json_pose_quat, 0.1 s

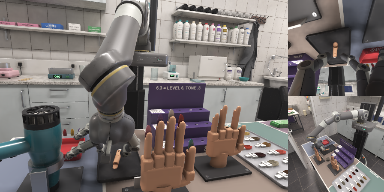R 566 -302 62, -46 20 -86, -46 -88 5, 29, tips 0 -27 176, 30 125 157, 0 25 179, -30 125 157. Camera 998 -436 342, -86 45 -22, 45 89 5
{"arm": {"position": [0.566, -0.302, 0.062], "rotation": [0.041, -0.936, 0.237, 0.257], "gripper": 0.029, "thumb": [0.000, -0.027, 0.176], "index": [0.030, 0.125, 0.157], "middle": [0.000, 0.025, 0.179], "ring": [-0.030, 0.125, 0.157]}}

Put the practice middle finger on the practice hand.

{"arm": {"position": [0.565, -0.301, 0.049], "rotation": [0.043, -0.934, 0.245, 0.257], "gripper": 0.030, "index": [0.030, 0.124, 0.157], "middle": [0.000, 0.026, 0.179]}}
